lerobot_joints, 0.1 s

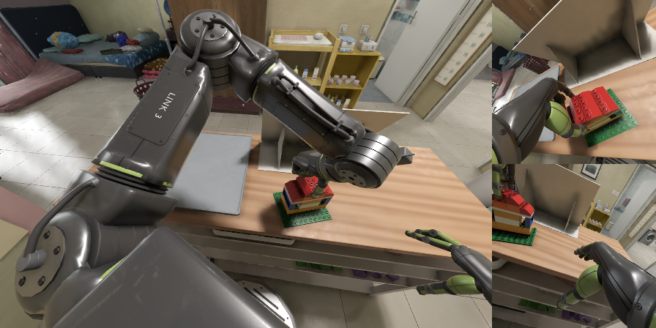R joints -13 57 12 132 -110 53 -166, 392 -242 71, 15 39 -91, 91 31 28, 96, tips 15 -12 123, 21 106 124, 4 106 125, -13 107 122, -28 104 102. L joints 117 12 -109 113 86 -97 140, 415 49 140, 1 0 -100, -73 -69 -1, 43, tips 15 -7 125, 15 -85 125, 6 -45 63, -10 -43 56, -22 -42 51. Torso joints 341. Base. Head 33 47. Camera 88 42 510, 57 38 -73, 55 -84 0
{"right_j1.pos": -12.8, "right_j2.pos": 57.0, "right_j3.pos": 12.2, "right_j4.pos": 132.2, "right_j5.pos": -110.1, "right_j6.pos": 52.9, "right_j7.pos": -166.1, "right_grip.pos": 100, "right_thumb_x.pos": 15.0, "right_thumb_y.pos": -12.0, "right_thumb_z.pos": 123.1, "right_index_x.pos": 21.1, "right_index_y.pos": 105.7, "right_index_z.pos": 124.2, "right_middle_x.pos": 4.0, "right_middle_y.pos": 106.3, "right_middle_z.pos": 125.3, "right_ring_x.pos": -12.5, "right_ring_y.pos": 106.7, "right_ring_z.pos": 121.6, "right_little_x.pos": -28.2, "right_little_y.pos": 104.4, "right_little_z.pos": 102.2, "left_j1.pos": 117.0, "left_j2.pos": 11.7, "left_j3.pos": -109.2, "left_j4.pos": 113.5, "left_j5.pos": 85.5, "left_j6.pos": -96.7, "left_j7.pos": 140.2, "left_grip.pos": 45, "left_thumb_x.pos": 14.9, "left_thumb_y.pos": -6.8, "left_thumb_z.pos": 124.7, "left_index_x.pos": 14.8, "left_index_y.pos": -84.7, "left_index_z.pos": 125.4, "left_middle_x.pos": 6.3, "left_middle_y.pos": -44.6, "left_middle_z.pos": 63.0, "left_ring_x.pos": -10.1, "left_ring_y.pos": -43.3, "left_ring_z.pos": 55.8, "left_little_x.pos": -21.8, "left_little_y.pos": -41.5, "left_little_z.pos": 51.2, "t1.pos": 341.0, "forward.pos": 0.0, "left.pos": 0.0, "turn_left.pos": 0.0, "pan.pos": 33.4, "tilt.pos": 46.9}

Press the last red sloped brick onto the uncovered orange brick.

{"right_j1.pos": -12.8, "right_j2.pos": 57.0, "right_j3.pos": 12.1, "right_j4.pos": 132.2, "right_j5.pos": -110.2, "right_j6.pos": 52.9, "right_j7.pos": -166.1, "right_grip.pos": 100, "right_thumb_x.pos": 14.9, "right_thumb_y.pos": -12.0, "right_thumb_z.pos": 123.1, "right_index_x.pos": 21.1, "right_index_y.pos": 105.6, "right_index_z.pos": 124.3, "right_middle_x.pos": 3.9, "right_middle_y.pos": 106.3, "right_middle_z.pos": 125.3, "right_ring_x.pos": -12.6, "right_ring_y.pos": 106.7, "right_ring_z.pos": 121.6, "right_little_x.pos": -28.2, "right_little_y.pos": 104.3, "right_little_z.pos": 102.2, "left_j1.pos": 118.5, "left_j2.pos": 13.0, "left_j3.pos": -108.1, "left_j4.pos": 113.0, "left_j5.pos": 86.6, "left_j6.pos": -97.7, "left_j7.pos": 138.0, "left_grip.pos": 55, "left_thumb_x.pos": 14.9, "left_thumb_y.pos": -0.2, "left_thumb_z.pos": 124.7, "left_index_x.pos": 14.8, "left_index_y.pos": -92.7, "left_index_z.pos": 125.4, "left_middle_x.pos": 6.3, "left_middle_y.pos": -43.1, "left_middle_z.pos": 69.0, "left_ring_x.pos": -10.1, "left_ring_y.pos": -41.8, "left_ring_z.pos": 59.3, "left_little_x.pos": -21.4, "left_little_y.pos": -40.0, "left_little_z.pos": 54.7, "t1.pos": 341.0, "forward.pos": 0.0, "left.pos": 0.0, "turn_left.pos": 0.0, "pan.pos": 33.3, "tilt.pos": 46.9}
